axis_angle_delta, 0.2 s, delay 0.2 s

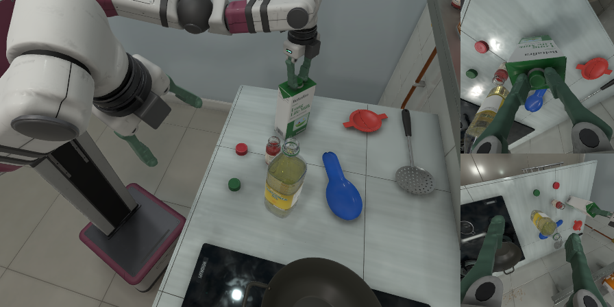R 525 44 416, -3 37 -93, 9 93 36, 96. L 540 480 212, 6 -1 -100, 24 97 0, 24. Camera 782 -128 742, -38 46 -81, 81 58 -5

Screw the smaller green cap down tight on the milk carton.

right position: 0.4 0.4 -0.1; rotation: -0.72 0.70 -0.06 0.3
left position: -0.1 0.3 -1.2; rotation: -0.22 0.74 -0.64 1.5; gripper: 0.0
